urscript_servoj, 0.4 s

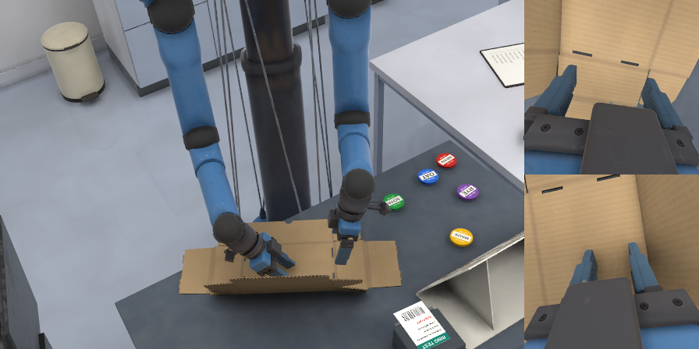R joints -16 6 86 35 -81 -76, 458 20 21, 1 59 -81, 100 -2 0, 45. L joints -2 -1 109 14 -109 -83, 421 155 74, -1 -22 -98, -100 -1 2, 90. Torso joints 703. Base. Camera 1525 112 1412, -72 -8 -69, -1 99 -11
servoj([-0.2714, 0.0982, 1.4954, 0.6058, -1.4202, -1.3234]) # right
rq_move(134) # right
servoj([-0.0311, -0.0104, 1.9079, 0.2362, -1.8981, -1.4545]) # left
rq_move(12) # left
set_torso([0.703])
set_base([0.000, 0.000, 0.0000])

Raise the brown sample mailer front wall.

servoj([-0.2784, 0.1001, 1.4630, 0.5953, -1.4002, -1.3333]) # right
rq_move(133) # right
servoj([-0.3867, -0.1585, 2.0298, 0.0676, -1.8351, -1.1676]) # left
rq_move(1) # left
set_base([0.000, 0.000, 0.0001])
